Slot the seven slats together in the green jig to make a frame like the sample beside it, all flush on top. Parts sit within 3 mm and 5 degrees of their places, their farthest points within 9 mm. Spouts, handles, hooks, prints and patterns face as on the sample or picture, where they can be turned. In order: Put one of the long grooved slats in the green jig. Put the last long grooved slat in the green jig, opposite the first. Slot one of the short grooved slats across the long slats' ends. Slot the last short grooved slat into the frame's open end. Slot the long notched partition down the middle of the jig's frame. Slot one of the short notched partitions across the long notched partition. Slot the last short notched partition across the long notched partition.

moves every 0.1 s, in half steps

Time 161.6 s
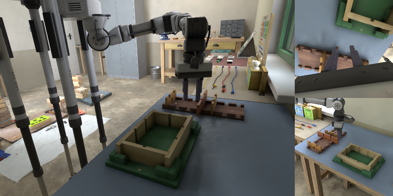C520 R540557403500600500400500500032e532491490

R572502604500558500500
R571502602500556500500
R558510588500548500500
R545518568500536500500
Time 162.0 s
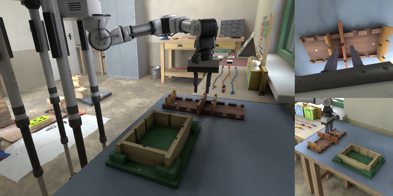C520 R554559424500600499407500537032e529494509

R526520539500522500500
R512518517
R504510505
hold
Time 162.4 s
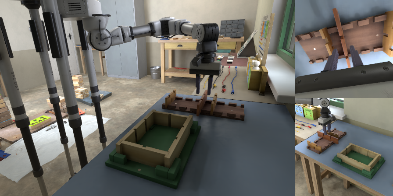C520 R557562427500600499410501543032e528496513

R500500500500500500500
hold
R500502500
R500514500
R498526501
R497540499
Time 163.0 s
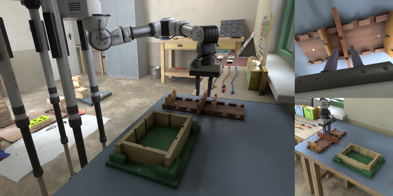C520 R556564427500600499410500543032e528497513

R499546498
R500540500
R500526500
R500512500
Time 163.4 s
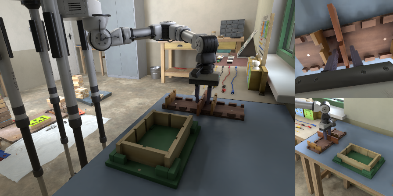C520 R556572427500600499410500543032e529501512

hold
hold
R500500500500500500468
hold
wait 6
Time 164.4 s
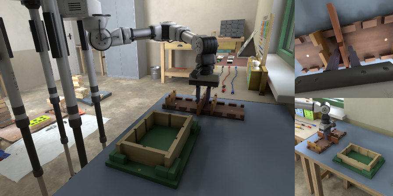C520 R556573427500600499410501543018e529501512

hold
hold
hold
hold
R500482500
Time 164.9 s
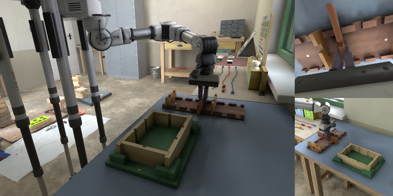C520 R556573427500600499410501543007e529501512

R500460500
R500434500
R498420496
R485428480
